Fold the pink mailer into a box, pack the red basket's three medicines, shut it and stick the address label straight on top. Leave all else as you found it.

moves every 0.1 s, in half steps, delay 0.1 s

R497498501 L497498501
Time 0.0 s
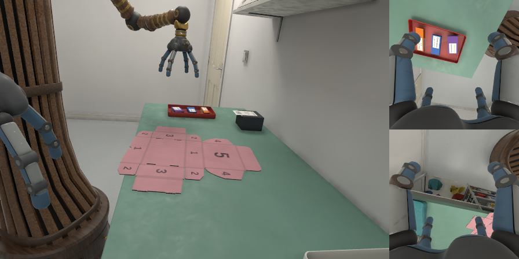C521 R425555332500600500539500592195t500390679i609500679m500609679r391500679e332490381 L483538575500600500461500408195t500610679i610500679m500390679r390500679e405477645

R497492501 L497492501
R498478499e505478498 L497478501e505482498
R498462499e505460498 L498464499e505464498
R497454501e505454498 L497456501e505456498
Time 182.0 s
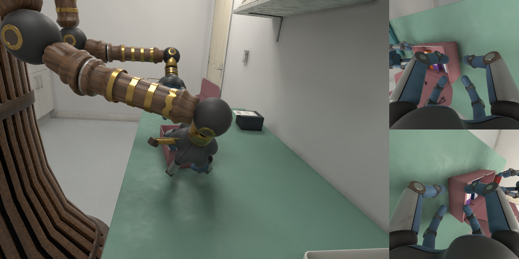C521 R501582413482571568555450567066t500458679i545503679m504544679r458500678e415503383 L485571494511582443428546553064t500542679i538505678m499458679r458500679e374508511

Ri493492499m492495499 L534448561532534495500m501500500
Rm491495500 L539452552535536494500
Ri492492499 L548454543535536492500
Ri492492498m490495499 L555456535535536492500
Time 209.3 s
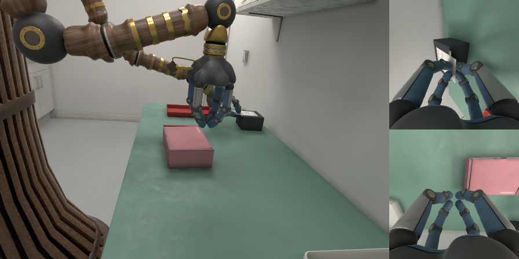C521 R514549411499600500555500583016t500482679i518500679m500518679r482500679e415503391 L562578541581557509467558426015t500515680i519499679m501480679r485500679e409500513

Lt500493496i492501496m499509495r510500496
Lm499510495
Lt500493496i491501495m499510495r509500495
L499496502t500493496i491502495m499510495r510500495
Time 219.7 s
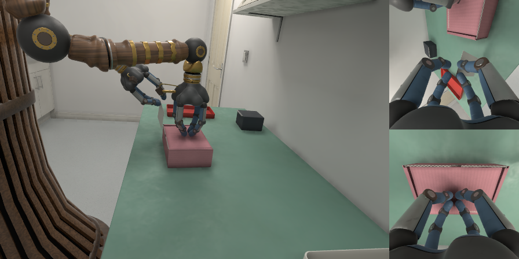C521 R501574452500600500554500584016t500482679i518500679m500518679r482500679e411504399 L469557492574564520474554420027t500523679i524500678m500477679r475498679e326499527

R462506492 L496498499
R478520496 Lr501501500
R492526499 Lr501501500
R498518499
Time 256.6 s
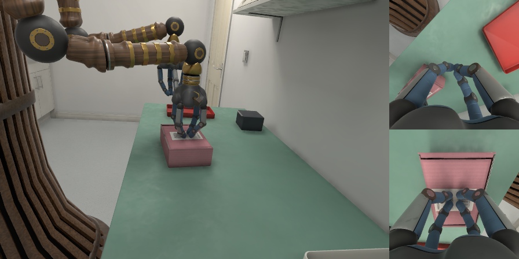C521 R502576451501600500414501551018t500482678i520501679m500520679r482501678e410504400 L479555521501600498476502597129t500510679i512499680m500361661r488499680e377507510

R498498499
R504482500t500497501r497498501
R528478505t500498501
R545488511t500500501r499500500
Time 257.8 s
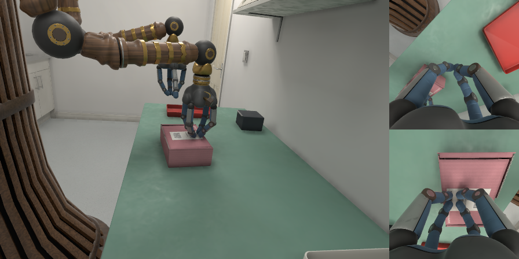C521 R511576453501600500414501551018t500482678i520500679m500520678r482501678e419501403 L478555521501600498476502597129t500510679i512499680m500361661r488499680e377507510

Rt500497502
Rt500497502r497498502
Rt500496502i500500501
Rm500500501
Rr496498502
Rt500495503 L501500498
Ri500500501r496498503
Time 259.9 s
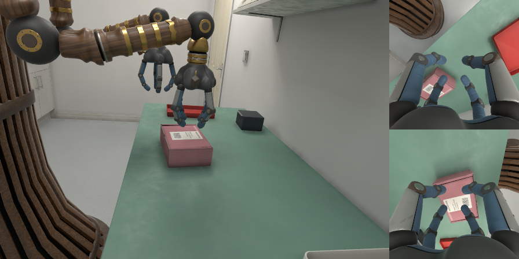C521 R504556430501600501433500574060t500460679i540500679m500540678r460500679e407505396 L464549512501600498476502597060t500540679i540500679m500460679r460500679e363508516

R478484403497536501500
R477488401499534502500
R476492398499534502500
R480494421498526499500
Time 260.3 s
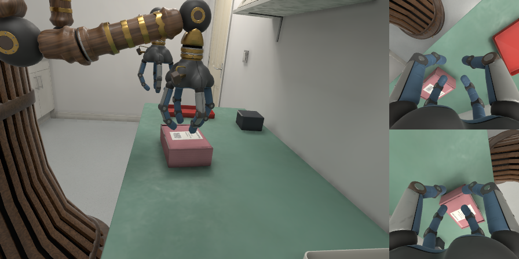C521 R500552409500600500456500590060t500460679i540500679m500540678r460500679e399507392 L464549512501600498475502597060t500540679i540500679m500460679r460500679e363508516

R491498464498512499500
L497500501
hold
hold
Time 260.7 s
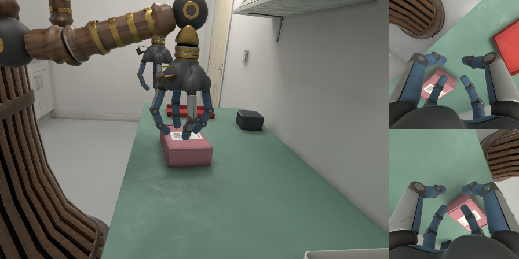C521 R497552398500600500467500594060t500460679i540500679m500540678r460500679e396507391 L463549512501600498475502597060t500540679i540500679m500460679r460500679e363508516

hold
L496498499
R496498500
R496498500
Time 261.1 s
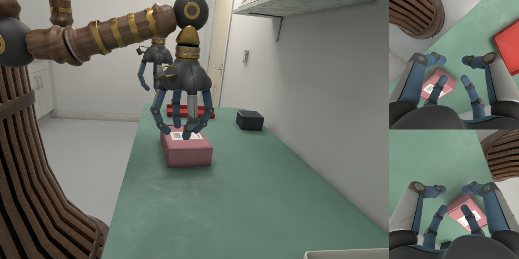C521 R498552399500600500467500594060t500460679i540500679m500540678r460500679e396507391 L463549512501600498475502597060t500540679i540500679m500460679r460500679e363508516

hold
R498498499
hold
hold
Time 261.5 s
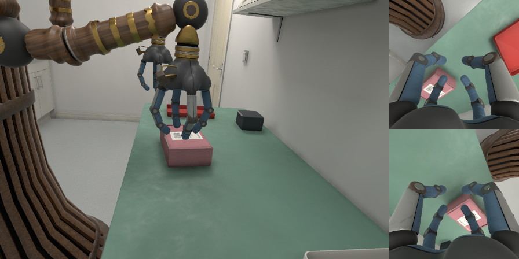C521 R497552399500600500467500594060t500460679i540500679m500540678r460500679e396507391 L463549512501600498476502597060t500540679i540500679m500460679r460500679e363508516

hold
hold
hold
hold
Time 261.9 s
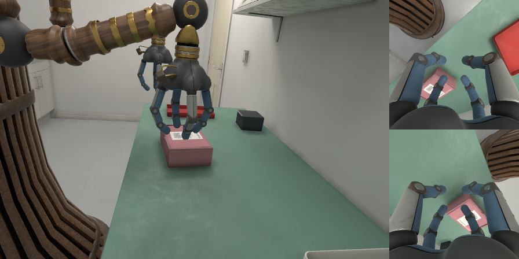C521 R497552398500600500467500594060t500460679i540500679m500540678r460500679e396507391 L463549512501600498475502597060t500540679i540500679m500460679r460500679e363508516

done
